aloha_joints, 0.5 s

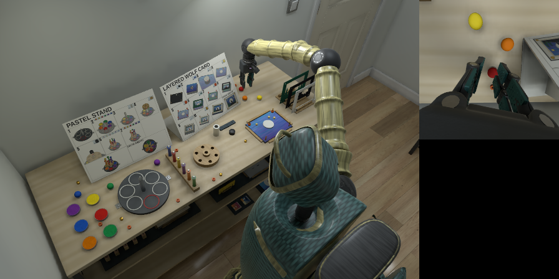R joints 125 40 21 66 -44 -67 19, 871 -570 72, -2 1 -100, 34 94 0, 29. Torso joints 542. Base. Camera -134 490 1257, 51 -41 -76, -62 -79 0
[2.176, 0.692, 0.369, 1.154, -0.761, -1.174, 0.340, 0.26, 0.542, 0.000, 0.000, 0.000]

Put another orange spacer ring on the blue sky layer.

[1.957, 0.584, 0.470, 0.816, -0.694, -1.256, 0.202, 0.26, 0.541, 0.000, 0.000, 0.000]
